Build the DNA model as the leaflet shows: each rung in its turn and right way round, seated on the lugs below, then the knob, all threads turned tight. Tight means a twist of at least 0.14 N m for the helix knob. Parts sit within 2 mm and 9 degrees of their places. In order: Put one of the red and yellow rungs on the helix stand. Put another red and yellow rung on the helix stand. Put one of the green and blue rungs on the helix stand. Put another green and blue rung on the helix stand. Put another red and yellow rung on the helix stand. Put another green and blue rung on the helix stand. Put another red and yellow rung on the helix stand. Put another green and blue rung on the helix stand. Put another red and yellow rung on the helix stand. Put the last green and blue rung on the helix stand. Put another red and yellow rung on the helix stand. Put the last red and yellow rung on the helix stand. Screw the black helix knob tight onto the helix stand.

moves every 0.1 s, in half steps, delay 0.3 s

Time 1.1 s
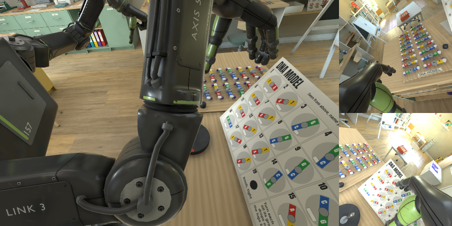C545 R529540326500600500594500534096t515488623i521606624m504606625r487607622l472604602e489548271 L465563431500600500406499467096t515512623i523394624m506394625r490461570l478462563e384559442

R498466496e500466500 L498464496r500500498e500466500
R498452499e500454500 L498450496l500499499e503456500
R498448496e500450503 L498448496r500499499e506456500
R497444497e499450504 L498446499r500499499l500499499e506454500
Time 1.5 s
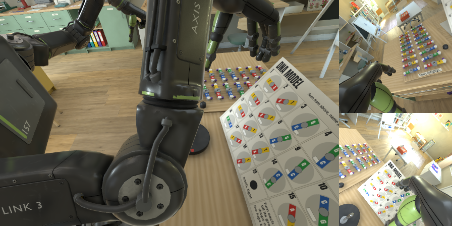C545 R529537326500600500594500534096t515488623i521606624m504606625r487607622l472604602e489547271 L465560431500600500406499467096t515512623i523394624m506394625r490461568l479462561e384558442

R498454499e500456503 L498452499e503456500
R500460497e500462500 L498458496e501460498
R498458496e500460500 L498456496e500460500
R498456496e500460500 L498456496e501460498
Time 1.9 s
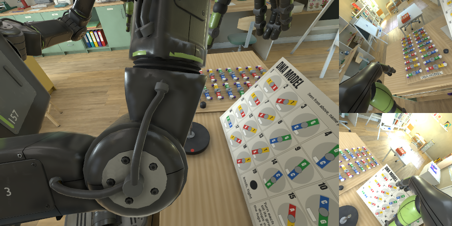C545 R529526327500600500594500534096t515488623i521606624m504606625r487607622l472604602e489536271 L465549431500600500406499467096t515512623i523394624m506394625r490460567l479461560e384548442

R498466496e500466497 L498466499e496462499
R498482496 L500482497e494474500
hold
hold
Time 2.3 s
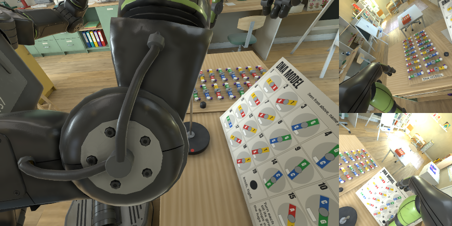C545 R529517326500600500594500534096t515488623i521606624m504606625r487607622l472604602e489526271 L465540431500600500406499467096t515512623i523394624m506394625r490460566l479461560e384537442

L497494497
hold
hold
B500503497
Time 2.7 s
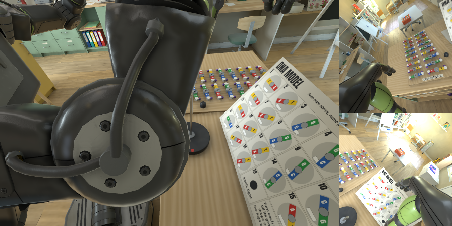C545 R529516326500600500594500534096t515488623i521606624m504606625r487607622l472604602e489525270 L465540431499600500406499467096t515512623i523394624m506394625r490460566l479461560e383536442

B502508489
B504516478
B506524468
B507532459
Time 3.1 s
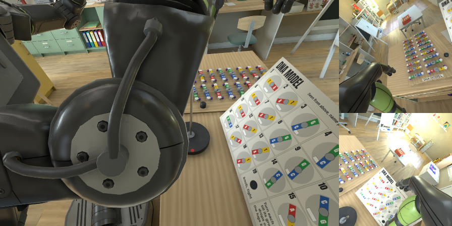C545 R529516326500600500594500533096t515488623i521606624m504606625r487607622l472604602e489525271 L466539431500600500405500468096t515512623i523394624m506394625r490460566l479461560e384535442

B509539451
B511544443
B512549436
B513553431
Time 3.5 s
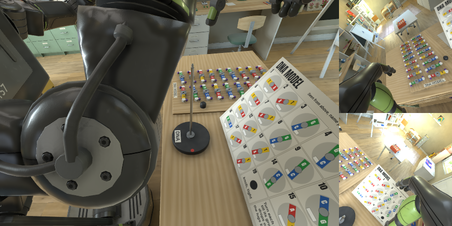C545 R529516322500600500597500523096t515488623i521606624m504606625r487607622l472604602e484525271 L477539433499600500403499478096t515512623i523394624m506394625r490460566l479461560e395536451

B515556427
B516558424
B516559422
B516559422
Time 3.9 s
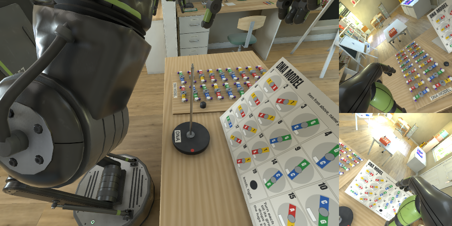C545 R527516315500600500600500501096t515488623i521606624m504606625r487607622l472604602e471525275 L501539435500600500400500500096t515512623i523394624m506394625r490460566l479461560e428536472

R497498497 B516558423
B515557426
B514554430
B513549435
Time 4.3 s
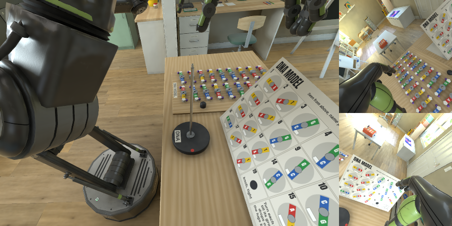C545 R524516309500600500598500481096t515488623i521606624m504606625r487607622l472604602e463525280 L523539432499600500402499520096t515512623i523394624m506394625r490460566l479461560e454536481

B511544442
B509538450
B507532458
B506525467
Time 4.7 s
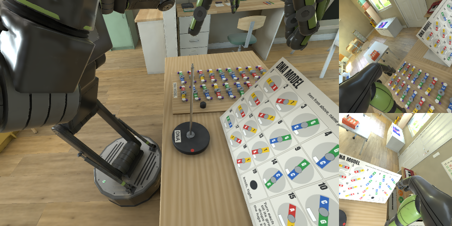C545 R520516303500600500591500459096t515488623i521606624m504606625r487607622l472604602e452525289 L547540423499600500409499542096t515512623i523394624m506394625r490460566l479461560e495536486

B504518477
B502510487
hold
hold
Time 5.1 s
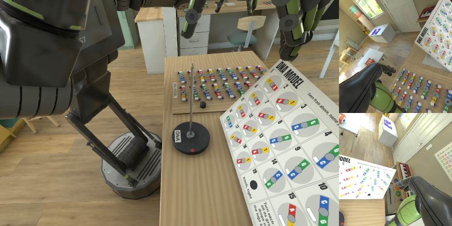C545 R518516300500600500587500451096t515488623i521606624m504606625r487607622l472604602e449525293 L556539417499600500414499550096t515512623i523394624m506394625r490460566l479461560e509535485

hold
hold
hold
R496522507504494495500e480520483 L515524513500494500500t500496501i500506501m500505500
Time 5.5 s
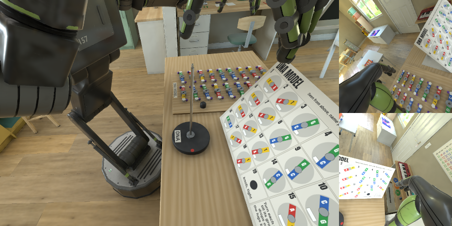C545 R517516299500600500586500449096t515488623i521606624m504606625r487607622l472604602e448525294 L556539416500600500414500552096t515512623i523394624m506394625r490460566l479461560e513535485

R489550509511486491500e459540464 L530548524497486500500t500488501i500515501m500512500
R478576507515482486500e437556450 L540566530497482500500t500488501i501514501m500512500
R470590511517482483500e425574453 L548574534497478500500t500487500i501511500m500512500
R455596511517484480500e413594463 L551580536497476500500t500488500i500511500m500512500
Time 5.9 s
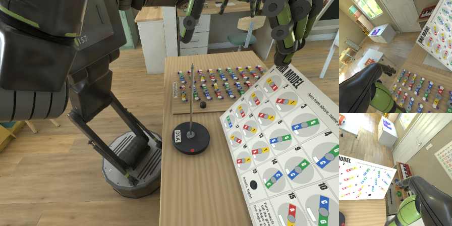C545 R517520301502600502588499452096t515488623i521606624m504606625r487607622l472604602e447526293 L559543418499600500413499549096t515509624i523399625m506397625r490460566l479461560e512536487

R445592511517488478500e400604474 L554582539497474500500t500487500i500511500m500512500
R434586509517492478500 L554582539497476500500t500487500i500511500m500512500
R427582505514496481500 L552582538497480500500t500489500i500512500m500512500
R424580502515500486500 L552580538496484499500t500490500i500506500m500511500
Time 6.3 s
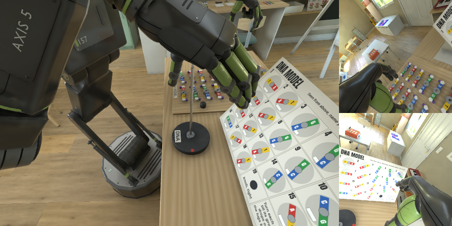C545 R511539304514598514592492463096t515488623i521606624m504606625r487607622l472604602e431542284 L570560425498600497406499534062t515492624i524417626m506414625r490460566l479461560e507539492

R429582502516504490500 L552580538498484499500t500497500i500505500m500505500
R436586503521506497500 L552582538498484499500t500497500m500503500
R444590504526506504500 L552582535498484499500t500499500
R445592505530506508500 L553580536498482499500t500492499i499505499m500505499r500500498l500500499
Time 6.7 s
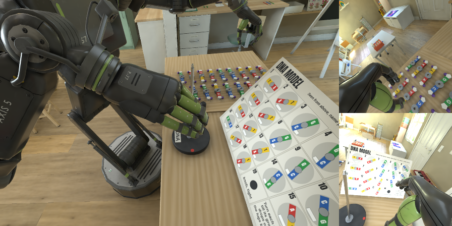C545 R496557305527593524591483463096t515488623i521606624m504606625r487607622l472604602e406561282 L582578433498600494402499520035t515479624i524428626m506429625r490460566l479461560e505543493

R444594507532508509500 L552576535498480499500t500497499i500502499m500502499r500500499
R441592507532510509500 L546568532497484497500t500499500i500499500m501500500l501500500
R437588508532512509500 L540558527498488499500t500502501r500500501l500500501
R433584510530514511500 L533544523498492499500
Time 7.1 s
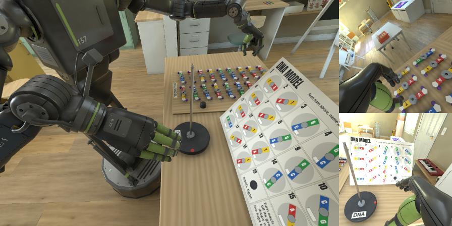C545 R484576307527587541590493456096t515488623i521606624m504606625r487607622l472604602e383569286 L594596441499600493400499507026t515474624i523433625m506432625r490460565l478461559e505550488

R430582510530514511500e423504539 L524530515498494499500t500501500m500499500
R433580510530516511500e429504544 L513514506
R436578513530518511500 L504502501501498498500
R447580515529518509500
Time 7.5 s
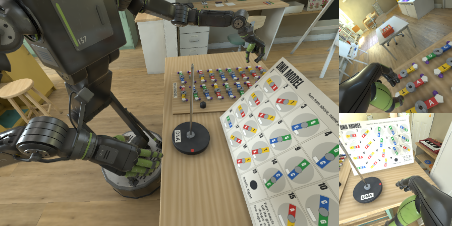C545 R471595310526577558585511448096t515488623i521606624m504606625r487607622l472604602e364571293 L603608447499600491400499499029t515475625i524431625m507431625r490460566l478461560e508555481

R457584518529520509500 Ll501500500
R466590521529522509500
R473596524527522508500
R475598529525522508500
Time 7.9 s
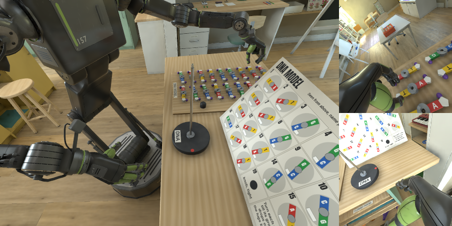C545 R459612313530564571576529442096t515488623i521606624m504606625r487607622l472604602e351572303 L604609448500600491400500498030t515476624i524431625m507431625r490460566l478461560e509556479

R475598531523522510500
R471598536521522510500
R469596539518520510500
R463592542515520513500
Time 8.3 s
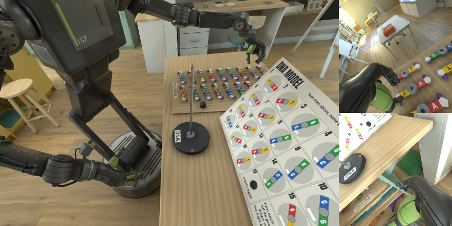C545 R454635320539550577562547438096t515488623i521606624m504606625r487607622l472604602e348579317 L604609448500600492400500498030t515476624i524431625m507431625r490460566l479461560e509556479

R460588545514520515500
R455584546512520513500
R449582549511518515500
R447578549510516516500
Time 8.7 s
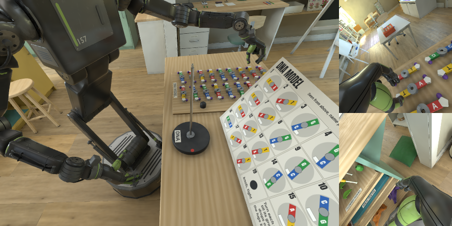C545 R448652328546544577550559436096t515488623i521606624m504606625r487607622l472604602e348583326 L604609448500600492400500498030t515476624i524431625m507431625r490460566l479461560e509556479

R442574551508516515500
R438568552507514517500
R435564552507514517500
R437560551504512517500
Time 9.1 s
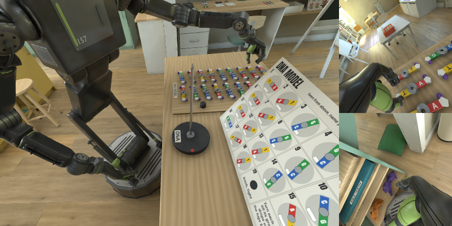C545 R437672340552543574533570436096t515488623i521606624m504606625r487607622l472604602e347586339 L604609448500600491400500498030t515476624i524431625m507431625r490460566l479461560e509556479

R439554548502510515500
R450540539502508513500
R465528528503506508500
R481514513502504504500
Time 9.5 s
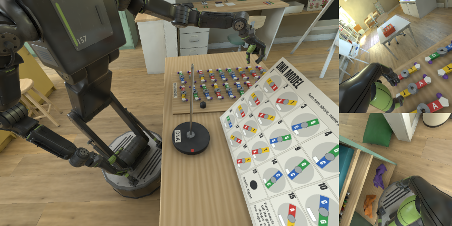C545 R425684350553546571520575437096t515488623i521606624m504606625r487607622l472604602e346587345 L604609448500600491400500498030t515476624i524431625m507431625r490460566l479461560e509556479

R495504503
R498500499
hold
hold
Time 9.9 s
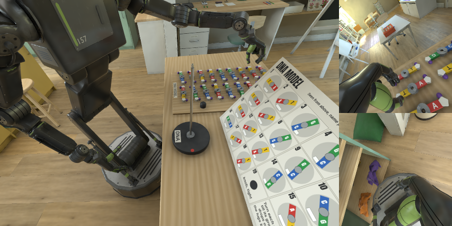C545 R419689355554547570513577437096t515488623i521606624m504606625r487607622l472604602e346587350 L604609448500600491400500498030t515476624i524431625m507431625r490460566l479461560e509556479

hold
L497496497
R498498496 L498494496
hold
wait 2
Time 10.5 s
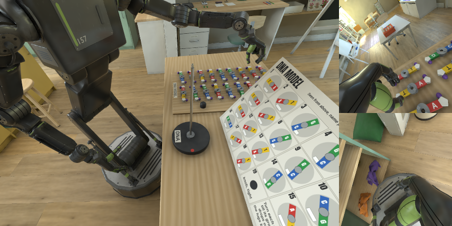C545 R419689355554548570513577437096t515488623i521606624m504606625r487607622l472604602e346587350 L604609448500600491400500498030t515476624i524431625m507431625r490460566l479461560e509556479

L498500499
L498504499
L498508499
L498510499
L498510499
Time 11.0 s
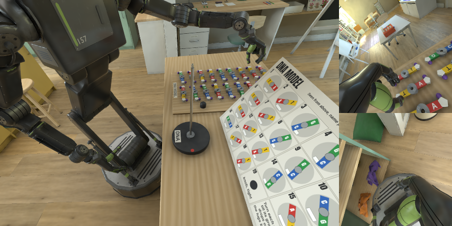C545 R419689354554548570513577437096t515488623i521606624m504606625r487607622l472604602e346587350 L604609447500600491400500498030t515476624i524431625m507431625r490460566l479461560e509556479

L498510499
L498510499
L498508499
L498508499
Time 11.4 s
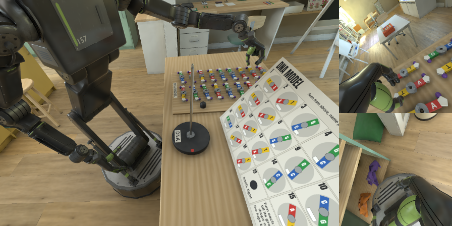C545 R419689354554548570513577437096t515488623i521606624m504606625r487607622l472604602e346587350 L604611447500600491400500498030t515476624i524431625m507431625r490460566l479461560e509557478

L498510499
L498510499
L498510499
L498508499
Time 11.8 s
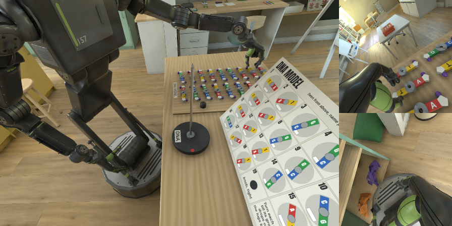C545 R419689354554548570513577437096t515488623i521606624m504606625r487607622l472604602e346587350 L604614447500600491400500498030t515476624i524431625m507431625r490460566l479461560e509558477

L498508499
L498510499
L498510499
L498510499
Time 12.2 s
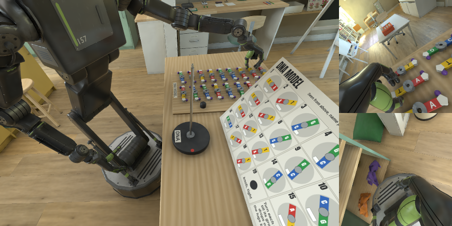C545 R419689354554548570513577437096t515488623i521606624m504606625r487607622l472604602e346587350 L604617447500600491400500498030t515476624i524431625m507431625r490460566l479461560e508559476

L498508499
L498508499
L498508499
L498510499
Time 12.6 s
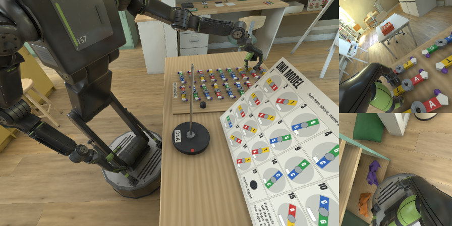C545 R419689354554548570513577437096t515488623i521606624m504606625r487607622l472604602e346587350 L604619447500600491400500498030t515476624i524431625m507431625r490460566l479461560e508560476

L498496499
hold
Lm500500501
hold
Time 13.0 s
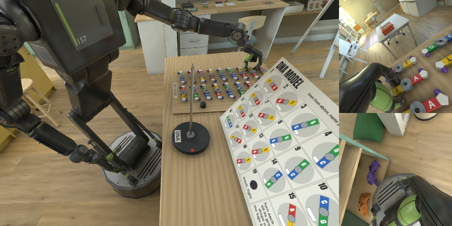C545 R419689354554548570513577437096t515488623i521606624m504606625r487607622l472604602e346587350 L604620447501600491400500498030t515476624i524431625m507431625r490460566l479461560e508560475

hold
hold
L497498500
L496498499498498499500t500495500i500506500m500507500
Lt500489500i500512500m500512500
